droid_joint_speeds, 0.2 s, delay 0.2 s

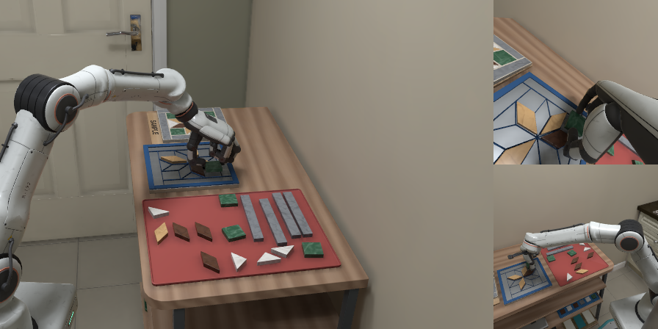R joints -61 31 79 -52 58 52, 487 586 38, 0 -1 -100, 98 22 0, 23, tips 24 36 155, 24 97 157, 9 64 89, -14 61 80, -31 59 72. Torso joints 378. Base. Camera 520 -858 891, 4 86 -50, 100 -1 6

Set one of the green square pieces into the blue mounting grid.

[0.01, 0.01, 0.00, 0.01, 0.00, 0.01, 0.94, 0.000, 0.000, 0.000, 0.000, 0.000, 0.000, 0.000, 0.000, 0.000, 0.000, 0.000, 0.000, 0.000, 0.000, 0.000, 0.000, 0.000, 0.000, 0.00]
